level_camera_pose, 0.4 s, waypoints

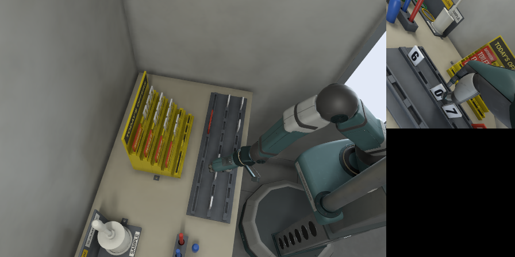R 129 1182 428, -11 99 11, -99 -10 -7, 8, tips 15 30 125, 15 63 126, 6 43 74. Base. Camera 1245, 2 88 47, 100 -3 0
R532796357489599511401490493008t500500500i500500500m500500500 B500500500

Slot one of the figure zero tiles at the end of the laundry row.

R532801357489599511401490493000t500511499i501488499
